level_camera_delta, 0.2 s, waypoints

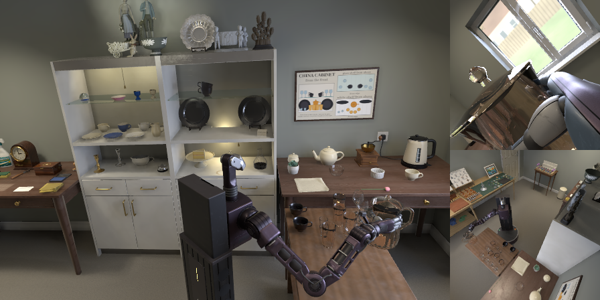R 653 775 1174, 40 4 92, 92 -7 -39, 81, tips 12 -12 102, 16 97 99, 2 94 103, -11 94 100, -24 95 81. Base. Camera 1790, -2 35 94, 100 6 0

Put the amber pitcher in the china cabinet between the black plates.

R489447527502513499499t503534503i502486505m503488502r501494502l500497502 B500500500
